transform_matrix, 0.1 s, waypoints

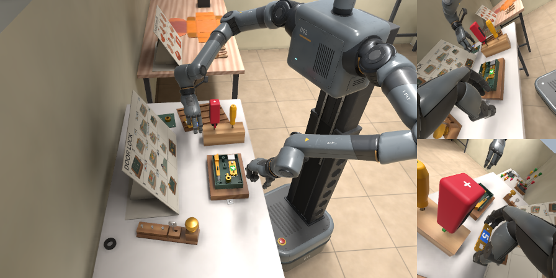R 481 -240 129, -5 -6 -100, 27 96 -7, 71, tips 18 4 123, 28 91 124, 6 91 125, -13 41 62. L 426 165 143, 1 0 -100, -19 98 0, 34, tips 17 -22 124, 26 -72 124, 6 -72 125, -13 -40 66. Base. Camera 905 698 1005, -33 -65 -69, -89 47 -1
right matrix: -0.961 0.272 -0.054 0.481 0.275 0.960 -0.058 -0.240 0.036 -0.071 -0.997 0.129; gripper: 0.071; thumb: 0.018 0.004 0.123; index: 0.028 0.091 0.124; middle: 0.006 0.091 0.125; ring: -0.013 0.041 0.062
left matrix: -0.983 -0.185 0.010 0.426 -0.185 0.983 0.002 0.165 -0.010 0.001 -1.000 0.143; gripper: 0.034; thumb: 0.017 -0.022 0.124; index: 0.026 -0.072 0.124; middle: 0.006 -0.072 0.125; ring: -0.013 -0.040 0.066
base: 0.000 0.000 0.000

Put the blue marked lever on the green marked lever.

right matrix: -0.941 0.335 -0.045 0.478 0.338 0.938 -0.077 -0.156 0.017 -0.087 -0.996 0.127; gripper: 0.057; thumb: 0.019 0.009 0.124; index: 0.028 0.088 0.125; middle: 0.006 0.089 0.125
left matrix: -0.983 -0.185 0.010 0.426 -0.185 0.983 0.002 0.165 -0.010 0.000 -1.000 0.144; index: 0.026 -0.071 0.124; middle: 0.006 -0.071 0.125
